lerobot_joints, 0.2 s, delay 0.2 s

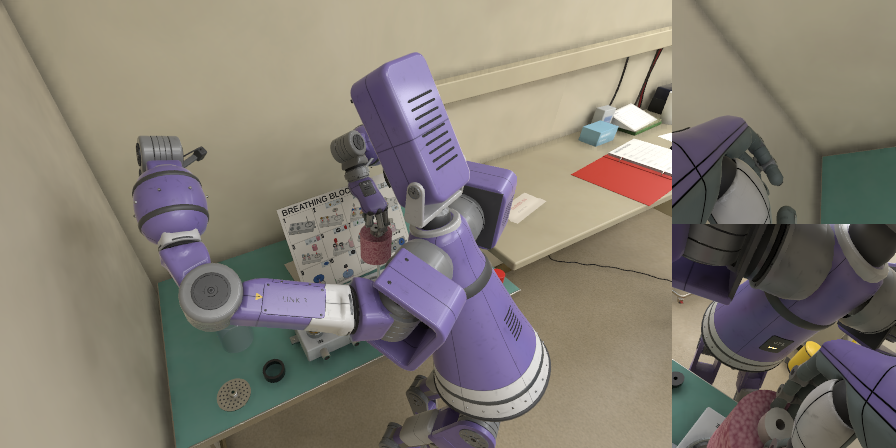R joints 110 43 -66 126 138 -92 -59, 248 -81 295, -1 0 -100, -87 49 1, 23, tips 15 27 124, 24 66 126, 7 64 125, -10 43 56. L joints 131 45 -75 75 78 -89 29, 599 263 423, 0 0 -100, -100 0 0, 12, tips 17 -28 106, 17 -66 108, 6 -43 74, -10 -41 66. Torso joints 470. Base. Camera -140 592 910, 48 -63 -61, -82 -57 -7
{"right_j1.pos": 110.4, "right_j2.pos": 42.7, "right_j3.pos": -65.7, "right_j4.pos": 125.8, "right_j5.pos": 137.7, "right_j6.pos": -91.7, "right_j7.pos": -58.7, "right_grip.pos": 24, "right_thumb_x.pos": 14.8, "right_thumb_y.pos": 26.8, "right_thumb_z.pos": 124.5, "right_index_x.pos": 23.9, "right_index_y.pos": 65.8, "right_index_z.pos": 126.2, "right_middle_x.pos": 6.6, "right_middle_y.pos": 64.3, "right_middle_z.pos": 125.1, "right_ring_x.pos": -10.0, "right_ring_y.pos": 42.8, "right_ring_z.pos": 55.7, "left_j1.pos": 130.8, "left_j2.pos": 45.0, "left_j3.pos": -75.2, "left_j4.pos": 75.5, "left_j5.pos": 77.7, "left_j6.pos": -88.8, "left_j7.pos": 28.8, "left_grip.pos": 13, "left_thumb_x.pos": 17.4, "left_thumb_y.pos": -27.5, "left_thumb_z.pos": 106.1, "left_index_x.pos": 17.2, "left_index_y.pos": -66.5, "left_index_z.pos": 108.2, "left_middle_x.pos": 6.4, "left_middle_y.pos": -43.2, "left_middle_z.pos": 74.1, "left_ring_x.pos": -10.0, "left_ring_y.pos": -40.5, "left_ring_z.pos": 65.6, "t1.pos": 470.2, "forward.pos": 0.0, "left.pos": 0.0, "turn_left.pos": 0.0}

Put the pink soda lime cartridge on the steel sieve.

{"right_j1.pos": 106.2, "right_j2.pos": 45.1, "right_j3.pos": -67.4, "right_j4.pos": 129.1, "right_j5.pos": 133.8, "right_j6.pos": -90.1, "right_j7.pos": -60.3, "right_grip.pos": 9, "right_thumb_x.pos": 16.9, "right_thumb_y.pos": 47.8, "right_thumb_z.pos": 118.5, "right_index_x.pos": 22.1, "right_index_y.pos": 52.7, "right_index_z.pos": 122.9, "right_middle_x.pos": 6.2, "right_middle_y.pos": 56.4, "right_middle_z.pos": 121.9, "right_ring_x.pos": -10.0, "right_ring_y.pos": 42.4, "right_ring_z.pos": 56.0, "left_j1.pos": 130.8, "left_j2.pos": 45.0, "left_j3.pos": -75.2, "left_j4.pos": 75.5, "left_j5.pos": 77.7, "left_j6.pos": -88.9, "left_j7.pos": 28.9, "left_grip.pos": 13, "left_thumb_x.pos": 17.1, "left_thumb_y.pos": -27.0, "left_thumb_z.pos": 106.5, "left_index_x.pos": 17.7, "left_index_y.pos": -65.8, "left_index_z.pos": 108.1, "left_middle_x.pos": 6.4, "left_middle_y.pos": -43.3, "left_middle_z.pos": 74.3, "left_ring_x.pos": -10.0, "left_ring_y.pos": -40.4, "left_ring_z.pos": 65.1, "t1.pos": 470.0, "forward.pos": 0.0, "left.pos": 0.1, "turn_left.pos": 0.0}
